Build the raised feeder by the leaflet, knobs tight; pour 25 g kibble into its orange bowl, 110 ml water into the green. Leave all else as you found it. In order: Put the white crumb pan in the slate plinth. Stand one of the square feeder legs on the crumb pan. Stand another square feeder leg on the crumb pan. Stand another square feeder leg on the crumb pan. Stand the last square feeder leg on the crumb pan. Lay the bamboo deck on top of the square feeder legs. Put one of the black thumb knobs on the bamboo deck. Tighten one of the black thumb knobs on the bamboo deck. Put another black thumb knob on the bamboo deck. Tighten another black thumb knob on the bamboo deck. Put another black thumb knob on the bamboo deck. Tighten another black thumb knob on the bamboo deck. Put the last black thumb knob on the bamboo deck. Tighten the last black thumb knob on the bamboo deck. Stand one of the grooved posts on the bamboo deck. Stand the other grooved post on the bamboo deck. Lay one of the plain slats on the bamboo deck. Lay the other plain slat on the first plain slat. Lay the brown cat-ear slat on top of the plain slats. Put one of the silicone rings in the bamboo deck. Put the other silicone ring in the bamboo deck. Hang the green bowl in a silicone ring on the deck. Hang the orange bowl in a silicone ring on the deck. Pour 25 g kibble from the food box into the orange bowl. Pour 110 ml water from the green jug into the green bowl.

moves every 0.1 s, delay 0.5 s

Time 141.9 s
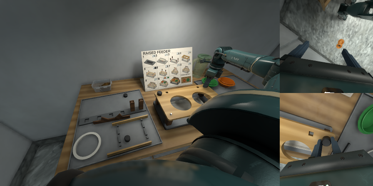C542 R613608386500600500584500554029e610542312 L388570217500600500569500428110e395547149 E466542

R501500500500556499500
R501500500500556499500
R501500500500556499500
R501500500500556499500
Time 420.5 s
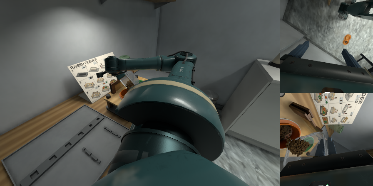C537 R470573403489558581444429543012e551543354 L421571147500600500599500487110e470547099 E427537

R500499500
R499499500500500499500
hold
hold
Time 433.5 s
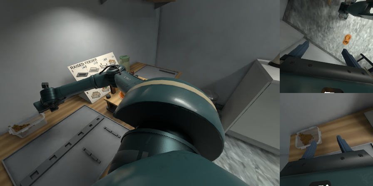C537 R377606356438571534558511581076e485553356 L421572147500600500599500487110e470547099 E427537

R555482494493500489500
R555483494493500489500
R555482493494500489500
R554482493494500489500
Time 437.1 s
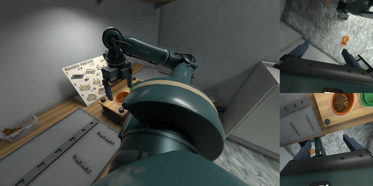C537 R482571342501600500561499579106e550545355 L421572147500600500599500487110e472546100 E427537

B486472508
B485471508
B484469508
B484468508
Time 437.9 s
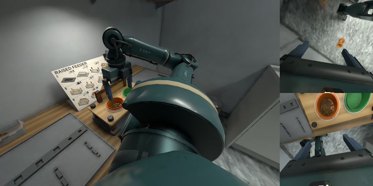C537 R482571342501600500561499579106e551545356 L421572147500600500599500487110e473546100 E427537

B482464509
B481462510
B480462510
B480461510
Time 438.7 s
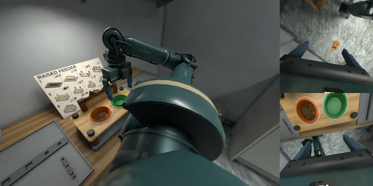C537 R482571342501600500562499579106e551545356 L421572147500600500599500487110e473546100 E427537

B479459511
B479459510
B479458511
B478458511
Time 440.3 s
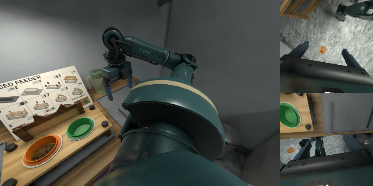C537 R482571342501600500561499579106e551545357 L421572147500600500599500487110e473546101 E427537

B481461510
B481462510
B481463510
B481464509
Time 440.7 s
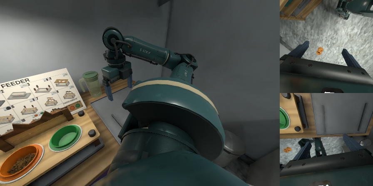C537 R482571342500600500561499579106e551545356 L420572147500600500599500487110e473546100 E427537

B482464509
B483466509
B483467509
B483468509
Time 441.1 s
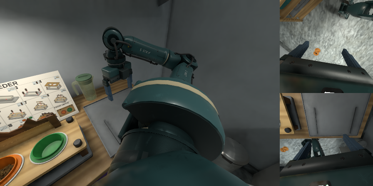C537 R482571342500600500561499579106e551545356 L421572147500600500599500487110e473546100 E427537

B484468508
B484469508
B485471508
B486473507
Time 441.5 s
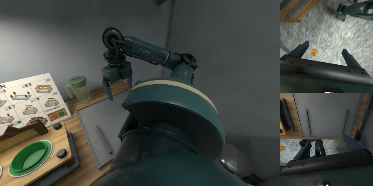C537 R482571342500600500561499579106e551545356 L421572147500600500599500487110e472546100 E427537

B487474507
B487475506
B488476506
B488477506
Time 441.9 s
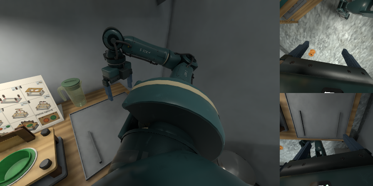C537 R482571342500600500561499579106e550545356 L421572147500600500599500487110e472546100 E427537

B489479506
B490481505
B491482505
B491483504
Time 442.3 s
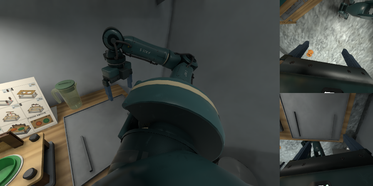C537 R482571342500600500562499579106e550545355 L421572147500600500599500487110e472546100 E427537

B492485504
B493487503
B494488503
B495490503
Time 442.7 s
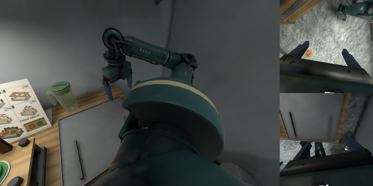C537 R482571342500600500561499579106e550545355 L421572147500600500599500487110e472546100 E427537

B496491503
B496493502
B497495501
B498496501
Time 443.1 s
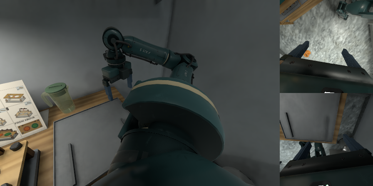C537 R482571342500600500561499579106e550545355 L421572147500600500599500487110e471546099 E427537

hold
hold
hold
hold
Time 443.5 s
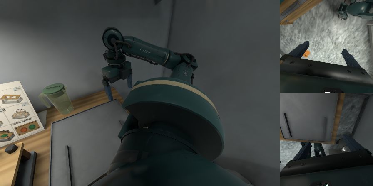C537 R482571342500600500562499579106e550545355 L421572147500600500599500487110e471546099 E427537

hold
E501500
E514501
E541503
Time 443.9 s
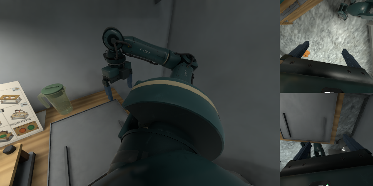C537 R482571342500600500561499579106e550545354 L421572147500600500599500487110e471546099 E427537

E575506
E607509
E630511
E639512
E634512
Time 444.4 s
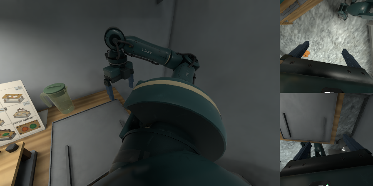C537 R488571343500600500566499575106e556545352 L416572151500600500598500482110e464546101 E430537

E616510
E586508
E551504
hold
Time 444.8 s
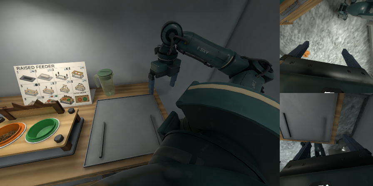C540 R544570337501600500594499535106e608544312 L390571202500600500578500437110e407545135 E459540

hold
hold
hold
hold
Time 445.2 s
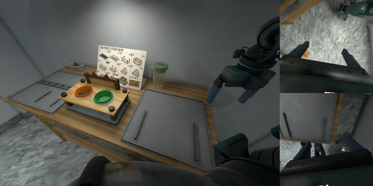C542 R584569311501600500600499494106e633543261 L388570251500600500545500411110e377545183 E483542

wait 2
R498500501500499501500
R495501503501498502500
R491502505501496504500
R487502508501494505500
R483502511502493508500
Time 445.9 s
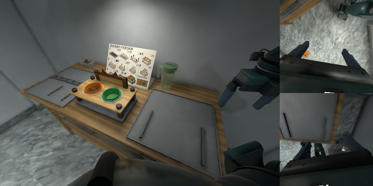C542 R587569308501600500600499491106e634543257 L389570254500600500542500409110e376545186 E485542

R478502513503491510500
R473502514504489511500
R469501516505488513500
R465501517506488515500
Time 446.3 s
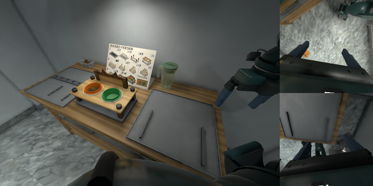C542 R583570310496600501600505496106e633543259 L389570254500600500542500409110e376545186 E485542

R462499518507487517500
R459497520509487518500
R456494522510487519500
R454492523511488521500
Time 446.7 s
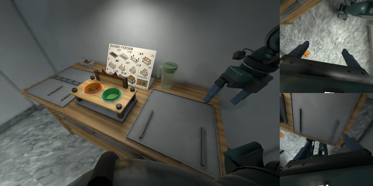C542 R572571316479598504597520512106e633542263 L389570254500600500542500409110e376545186 E485542

R453489524512489522500
R454487525514491522500
R455484527515493523500
R457482529516495523500
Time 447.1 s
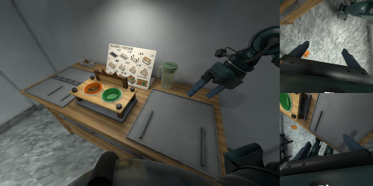C542 R555569325454588509585541534106e632541269 L389570254500600500542500409110e376545186 E485542

R461482532517498522500
R465481534518501522500
R470481537518505521500
R476483539518509519500
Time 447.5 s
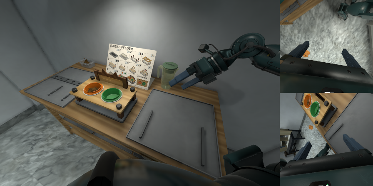C542 R535564335427567515563556554106e629541276 L389570254500600500542500409110e376545186 E485542

R483486541518512517500
R489490542517515515500
R496494543516518513500
R502499543515520510500e487512517
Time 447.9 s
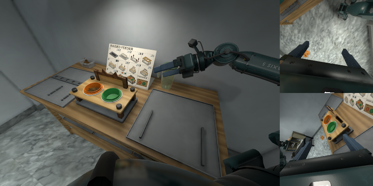C542 R520556349411536528545557568106e626542285 L389570254500600500542500409110e376545186 E485542

R508505541513522506500e488512515
R513511539511524503500e488513514
R517517536509526500500e487513514
R521521532507526498500e488513512
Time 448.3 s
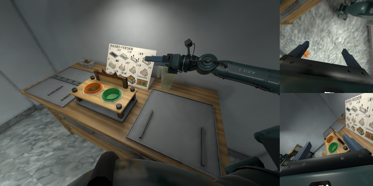C542 R515552367415506552548550572106e621547292 L389570254500600500542500409110e376545186 E485542

R524525527505526496500e487515511
R525529522503525494500
R525530516501524492500
R526531511500524491500
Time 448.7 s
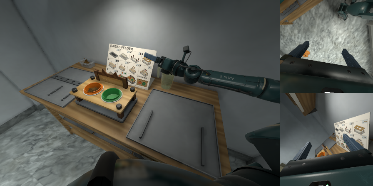C542 R519556384437491577568542561106e616552299 L389570254500600500542500409110e376545186 E485542

R526530507499522490500
R524530503497520490500
R523529500496519490500e490514504
R520526497496517490500e491514503
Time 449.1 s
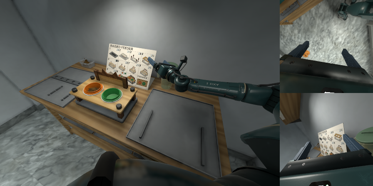C542 R530567394468491594588533533106e610558303 L389570254500600500542500409110e376545186 E485542

R518524495496515491500
R516521494496513492500
R513517494496511492500
R512514495496509493500
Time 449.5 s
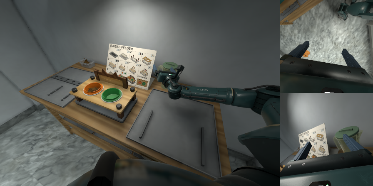C542 R540580395497497600598519504106e606563305 L389570254500600500542500409110e376545186 E485542

R508511495497506495500
R506507496498505497500
R503504498
hold
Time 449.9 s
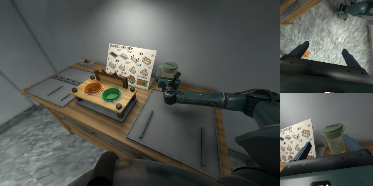C542 R547589393516503599598506483106e603567306 L389570254500600500542500409110e376545186 E485542

hold
R500500500
hold
R500501501
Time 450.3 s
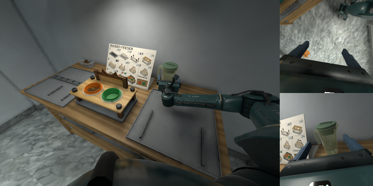C542 R550593391524505597597500476106e602568307 L389570254500600500542500409110e376545186 E485542

R502508508
R504516517499500500500
R506523523
R506527524
R504527516
R502522506
